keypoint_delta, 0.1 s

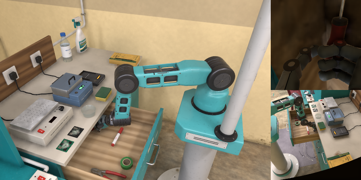R -246 879 887, -80 48 37, 43 88 -22, 0, tips 0 0 122, 19 10 91, 0 9 91, -19 10 91. Camera 921, 0 59 81, 100 0 0

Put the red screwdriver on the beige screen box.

R499504500501502499502502499t500500500i500500500r500500500
